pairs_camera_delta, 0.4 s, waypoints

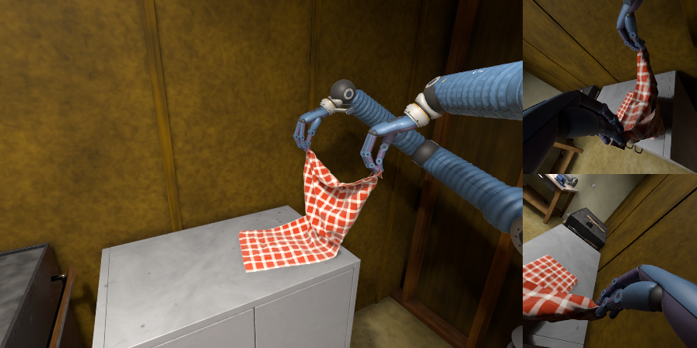R 166 -99 1016, -15 94 31, -98 -9 -19, 0, tips 14 32 144, 23 44 143, 6 46 142, -10 41 138. L 323 -21 772, -12 93 36, 97 19 -17, 1, tips 14 -29 144, 24 -45 143, 5 -45 143, -10 -42 138. Camera 1455, -1 -94 -33

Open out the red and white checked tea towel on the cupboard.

R: position x=-9 y=+0 z=-21 rotation rx=+0.8 ry=-2.5 rz=-1.6 thumb thumb_x=+2 thumb_y=+15 thumb_z=-1 index index_x=-3 index_y=-9 index_z=-4 middle middle_x=+0 middle_y=-4 middle_z=-2 ring ring_x=+0 ring_y=+0 ring_z=-1 | L: position x=+0 y=+0 z=+0 rotation rx=+0.0 ry=-0.1 rz=+0.0 grip=-1 thumb thumb_x=+1 thumb_y=-16 thumb_z=-1 index index_x=-2 index_y=+7 index_z=-3 middle middle_x=+0 middle_y=+6 middle_z=-3 ring ring_x=+0 ring_y=+0 ring_z=+0
